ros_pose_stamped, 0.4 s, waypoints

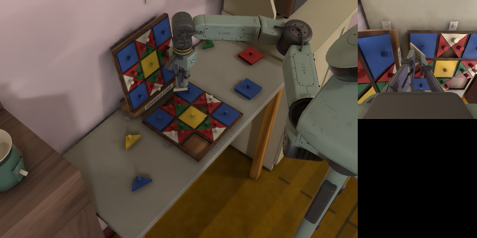R 721 -60 84, 0 -1 -100, -100 0 0, 10. Base. Camera 56 736 1133, 41 -48 -77, -77 -64 -1
pose: {position: {x: 0.7210, y: -0.0604, z: 0.0842}, orientation: {x: 0.707, y: -0.707, z: 0.003, w: 0.002}}
gripper: {position: 0.0100}
base: {forward: 0.0000, left: 0.0000, turn_left: 0.000}

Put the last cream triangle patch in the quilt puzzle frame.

pose: {position: {x: 0.7247, y: 0.0048, z: 0.0731}, orientation: {x: 0.710, y: -0.704, z: 0.003, w: 0.001}}
gripper: {position: 0.0001}
base: {forward: -0.0001, left: -0.0001, turn_left: 0.000}
